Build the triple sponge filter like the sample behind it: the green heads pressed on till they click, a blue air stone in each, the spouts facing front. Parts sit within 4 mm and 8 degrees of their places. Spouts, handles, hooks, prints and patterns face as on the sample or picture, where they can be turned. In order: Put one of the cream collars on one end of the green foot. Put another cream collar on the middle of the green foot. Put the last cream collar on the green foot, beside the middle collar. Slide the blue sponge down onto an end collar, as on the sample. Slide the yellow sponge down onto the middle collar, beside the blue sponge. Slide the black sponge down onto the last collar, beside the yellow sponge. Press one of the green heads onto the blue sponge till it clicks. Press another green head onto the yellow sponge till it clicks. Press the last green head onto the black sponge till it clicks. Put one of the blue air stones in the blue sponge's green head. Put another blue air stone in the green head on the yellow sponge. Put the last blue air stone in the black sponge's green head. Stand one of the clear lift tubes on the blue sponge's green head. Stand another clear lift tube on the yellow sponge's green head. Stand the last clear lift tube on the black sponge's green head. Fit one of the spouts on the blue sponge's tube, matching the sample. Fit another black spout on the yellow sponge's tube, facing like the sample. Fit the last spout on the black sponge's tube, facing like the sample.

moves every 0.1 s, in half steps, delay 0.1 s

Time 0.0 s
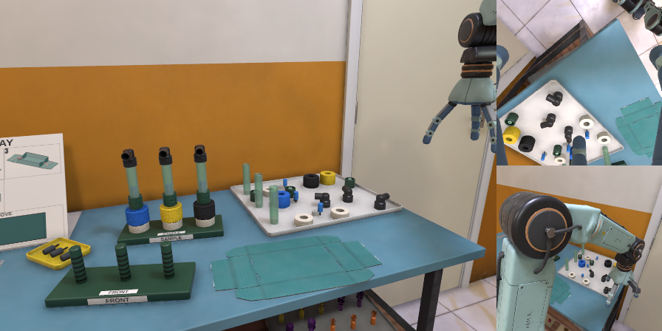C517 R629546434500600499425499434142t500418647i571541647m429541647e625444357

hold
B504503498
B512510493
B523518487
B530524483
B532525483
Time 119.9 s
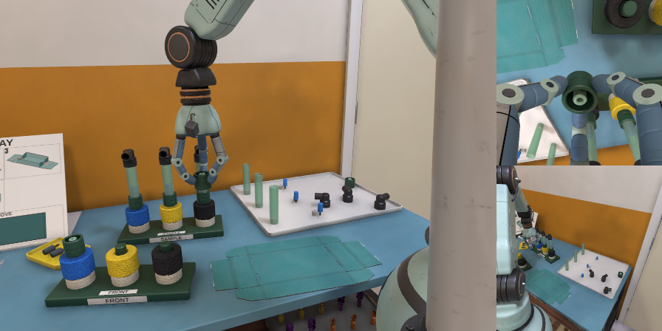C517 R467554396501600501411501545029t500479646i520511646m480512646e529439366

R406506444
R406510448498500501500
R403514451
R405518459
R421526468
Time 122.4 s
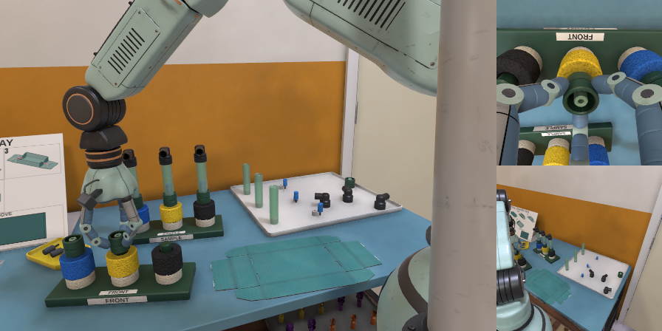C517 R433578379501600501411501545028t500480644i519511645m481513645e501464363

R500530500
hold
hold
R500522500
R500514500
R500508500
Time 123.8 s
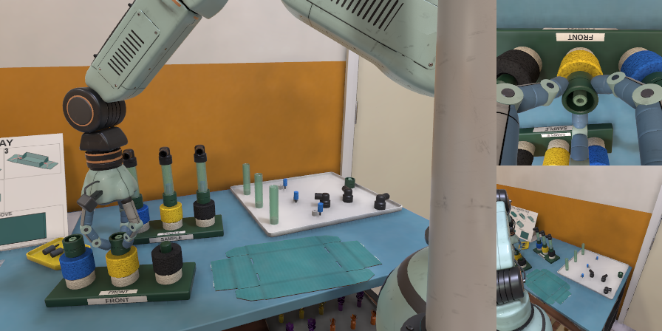C517 R433578379501600500411501545028t500480645i519511645m481512645e501464363

hold
Rt500518491i476487486m523486487
R499500498t500499500i499500500m501500500
Rt500498500i501501500m499501500
Rt500496500i503502500m497502500
Rt500494500i505503500m496502500
Rt500493501i506504501m494503501
hold
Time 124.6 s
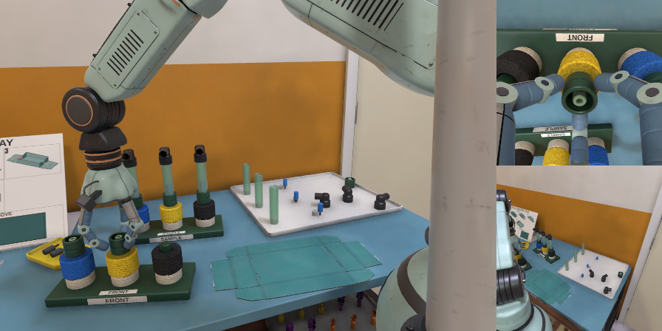C517 R433578378501600500411501545041t500472645i525514646m475515646e501464363

Rm498501501
hold
Rm500499500
R500498500i499499500m501499500
R500486500t500503499i494497498m505496498
R503470501t500499501i499500500m501499500
R510464503t500500501
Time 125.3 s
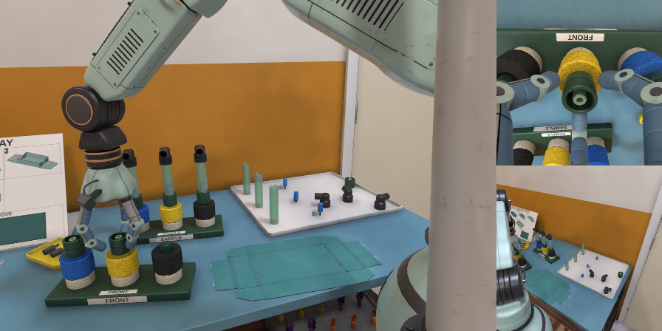C517 R433576379501600500411501545042t500471646i525514646m475514646e502462363

R519464506
R545468514500502500500
R571472522i501500500
R590476532500504500500
R598480538500504500500
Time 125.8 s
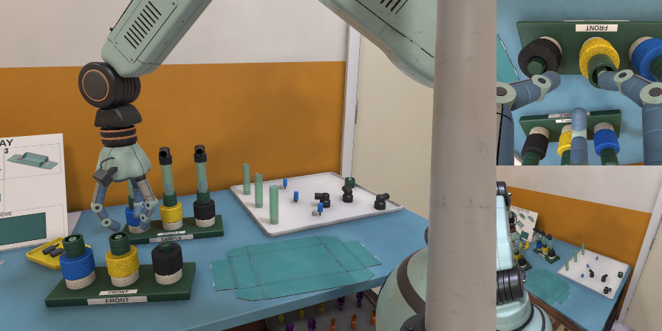C517 R445567383501600501411500546044t500470647i526515647m474515647e513450364

R599484542500504500500
R601488545499504498500
R599490548499504498500
R597492549
R597494553499502498500
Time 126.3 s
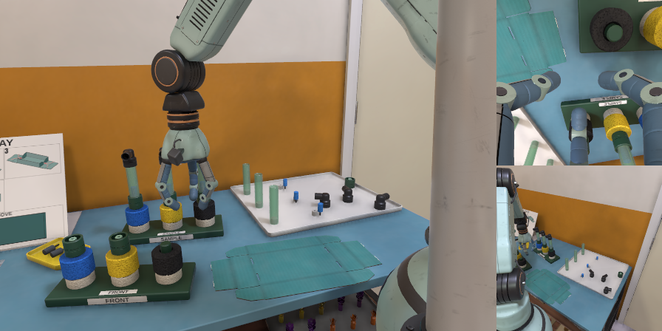C517 R471563395500600500413500549044t500470647i527515646m474515647e530440368

R596494556499504498500
R592496557501504497500
R593498559501504497500
R593498561502504499500
R590498564500504500500
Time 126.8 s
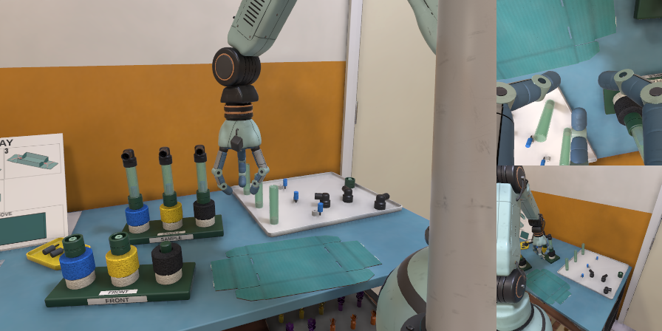C517 R497562411500600500415500552044t500470647i527515646m474515647e542435373

R588500565499504498500
R587502567501504497500
R585502568
R586502570502504499500
R582504571
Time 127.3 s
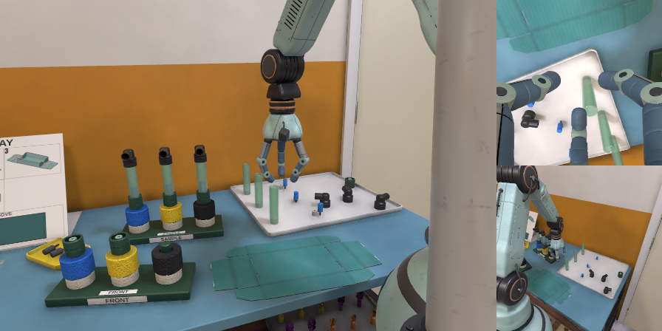C517 R520562429500600499416500555044t500470647i527515646m474515647e551435380

R581506573499504498500
R580506576
R578508577501504497500
R576508577502504499500
R575510580502504499500
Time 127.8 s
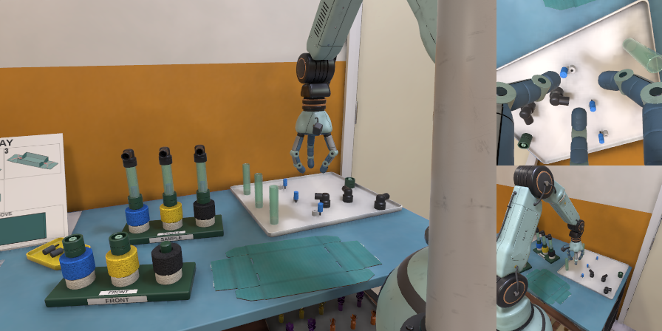C517 R542564450500600499418500558044t500470647i527515646m474515647e559441392

R573512581
R571512581502504499500
R570514584
R568516584501504497500
R564520586501504497500
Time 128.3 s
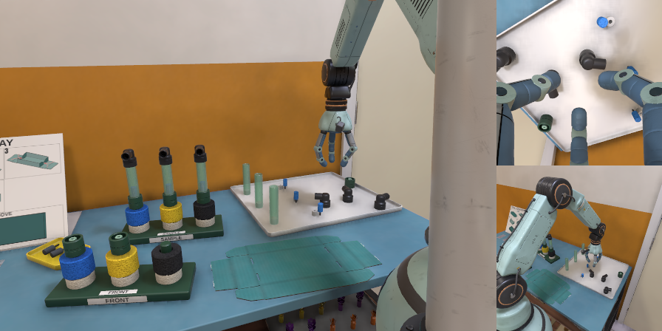C517 R561568472499600499420500560044t500470647i527515646m474515647e567452406

R563522588502504499500
R561524589
R556528588500504500500
R553536590
R549542587502504499500
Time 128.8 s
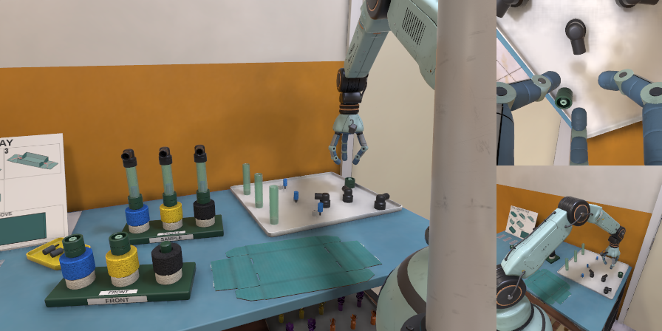C517 R577574496500600498422501563044t500470647i527515646m474515647e575474422

R539550575
R530556562502504499500
R515550537
R506540517
R500520506
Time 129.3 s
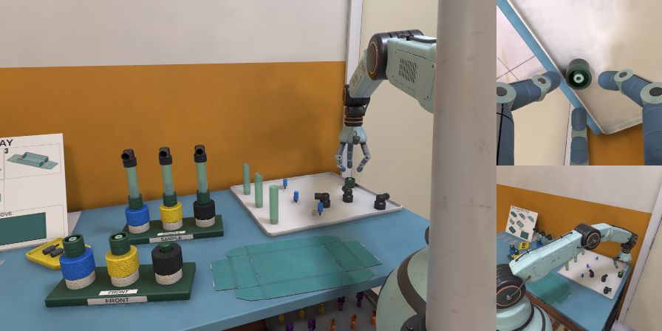C517 R585587512500600498424501565044t500470647i527515646m474515647e580499430

hold
hold
hold
R500510500
R499520498
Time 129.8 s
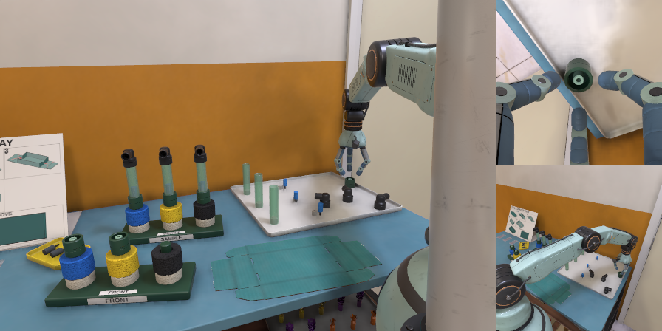C517 R585589513500600499424500565044t500470647i527515646m474515647e580500431

R499530498
R500532500
R500528500
R500522500
R500512500
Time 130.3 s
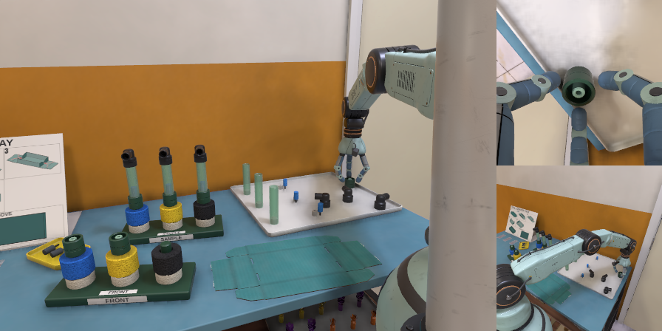C517 R585597512500600499424501565044t500470647i527515646m474515647e580504431

hold
hold
hold
Rt500506500i496498500m504498500
hold
Rt500506500i496498500m504498500
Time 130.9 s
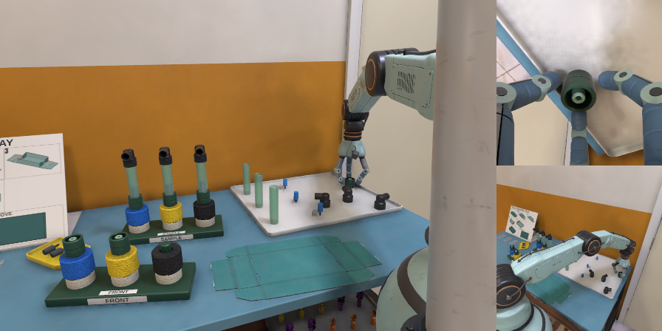C517 R585598512500600499424500565040t500473647i525514646m476514647e580505431

Rt500506500i496498500m504497500
Rt500506500i496498500m504497500
Rt500500499i496498500m500499500
Rt500503499i499499500m503498499
Rt500509496i492495496m510494495
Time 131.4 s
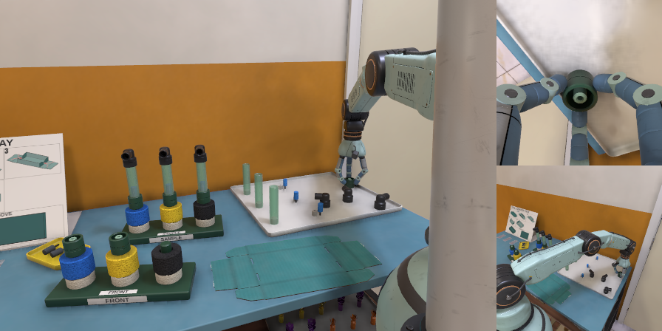C517 R585598512500600499424500565033t500477647i521512647m478513647e580505431

Rt500516494i485491492m518490491
Rt500518492i480488489m522487488
Rt500513495i487492494m515490493
Rt500512495
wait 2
R500486500
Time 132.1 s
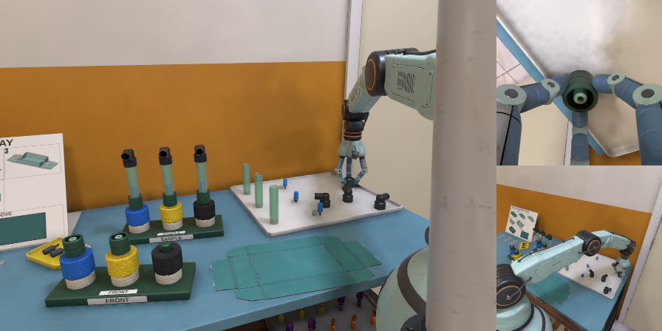C517 R585598512500600499424500565029t500479647i520512646m480513646e580505431

R497468499
R490448491
R480434479500498500500
R462428463500496500500t500513494i485492492m515489492
R445432447500496500500t500512495i486493493m514489493
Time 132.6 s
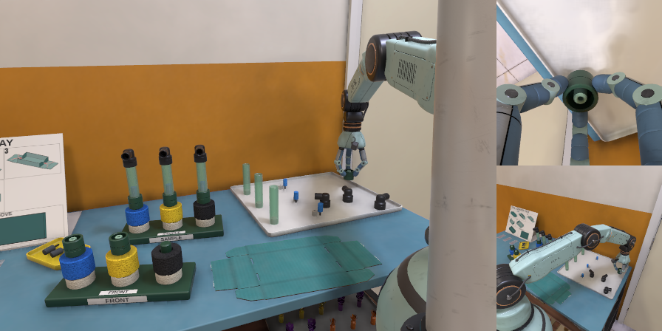C517 R582586509500600500423500564029t500479647i520512646m480513646e577488428

R435442436500496500500t500513495i485492493m515489493
R431452431498496501500t500515493i484491492m518488491
R429460430498496501500t500516492i482489490m520487489
R426466428498496501500t500517492i481489490m521486489
R423470425498496501500
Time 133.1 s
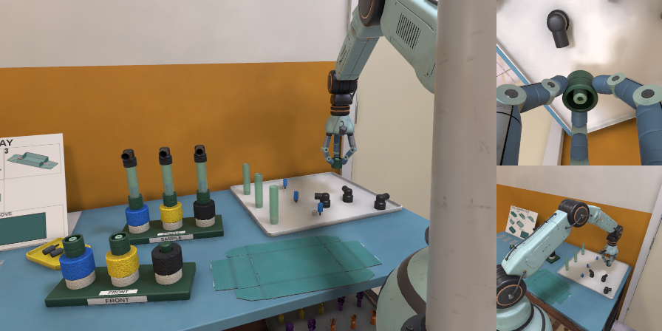C517 R564572491500600500421500561029t500479646i519512646m479512646e567463415

R425474425497496499500
R426476426
R423478425498496501500
R423482425
R423484425498496501500
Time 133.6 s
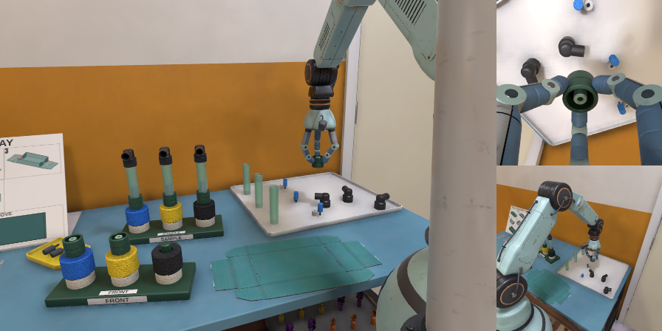C517 R544565470501600500419500558029t500479646i519512646m479512647e557449401

R423486425498496501500
R422488423498496501500
R425490425498496501500
R423490425498496501500
R423492425498496501500
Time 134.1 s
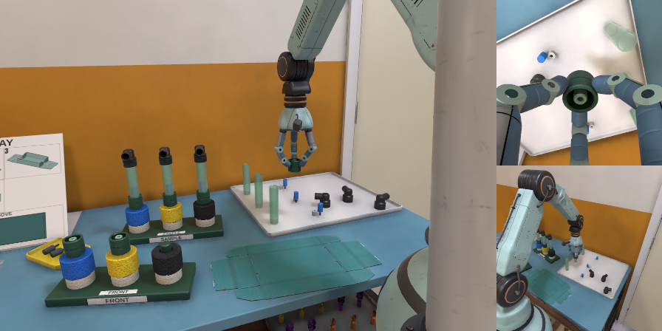C517 R523561449501600500417501555029t500479646i519512646m479512647e549441388

R422494423
R422494423498496501500
R422494423
R423496425501496502500
R421500426501496502500
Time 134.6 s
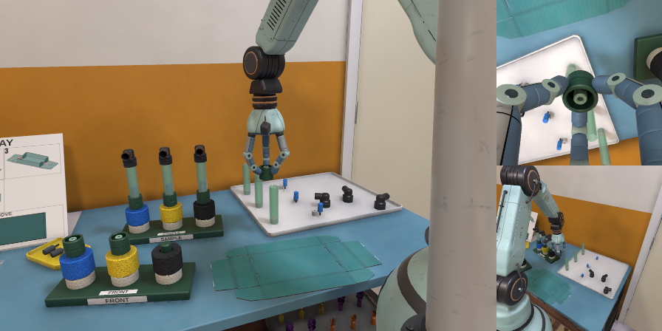C517 R502560428501600499415501553029t500479646i519512646m479512647e542438378

R423500425498496501500
R422502423498496501500t500514494i485490492m518488491
R422502423498496501500t500516493i483489491m520487489
R422504423498496501500i482488490m521486488
R422508423498496501500
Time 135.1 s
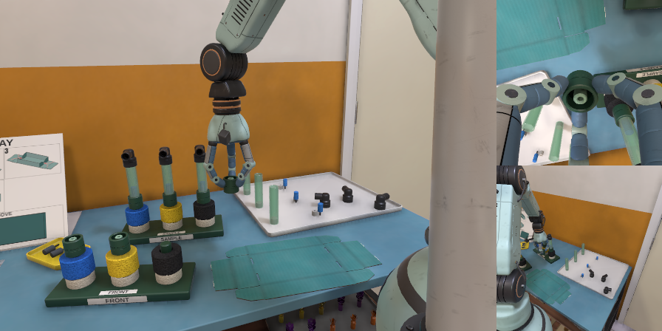C517 R482560407502600500413502549029t500479647i520512646m479512647e533439371

R423510425498496501500
R422512423499496503500
R426516426499496503500
R433522435
R445528447500498500500
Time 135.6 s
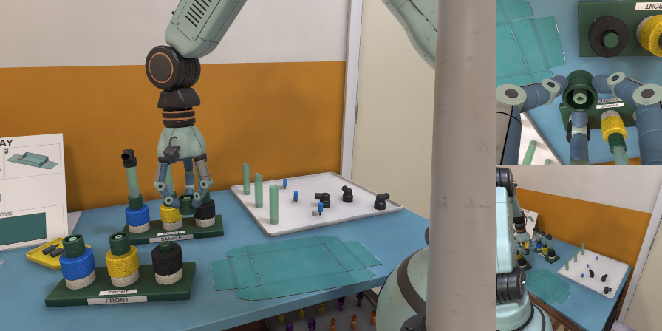C517 R461564386501600499411502546029t500479647i520511646m480512646e521444364

R465530468
R484526484498498501500t500514494i484491492m517488491
R497516497t500512495i487492494m514490493
hold
hold
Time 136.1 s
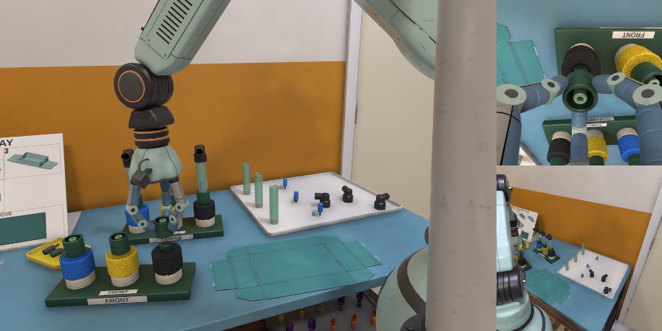C517 R455570380502600499411502545029t500479647i520512646m479512646e516448363

hold
R498510501t500519491i479488488m523485487
R498518501502500499500t500527485i469482479m532480478
R500522500t500527484i469482478m532479476
R499520498
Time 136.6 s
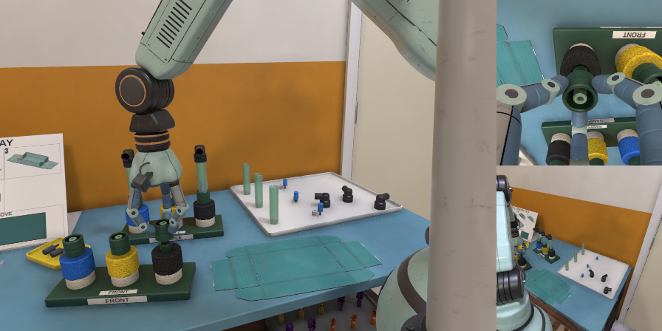C517 R455572380502600500411502545028t500479647i519511646m480512646e514449364

R500518500
R500516500
R500518500
R500520500t500528484i468481477m534479475
R500522500t500531481i465479472m538477470
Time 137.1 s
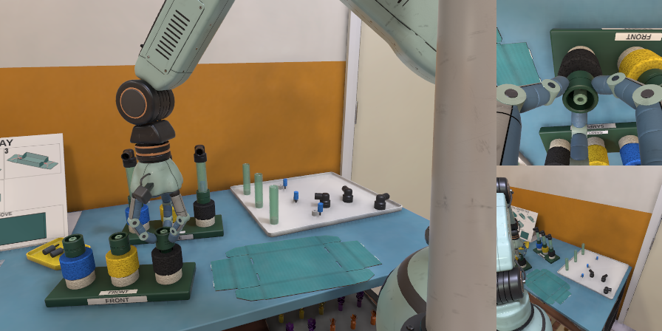C517 R455576380502600500411502545028t500480646i519512645m480512646e512451364

R500524500t500534478i462477468m541476465
R500528500t500536476i460476466m542475463
R500528500i460477465m542476463
R500528500t500536476m542476464
hold
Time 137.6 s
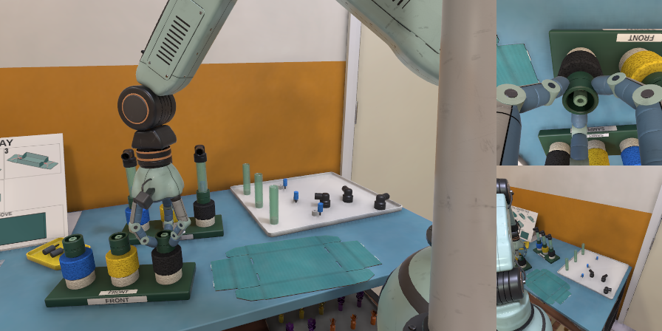C517 R455578380501600500411501546027t500480645i519512644m480512645e511452365

R498520501
R498514501
R498508501
R500502500
R500500500
hold
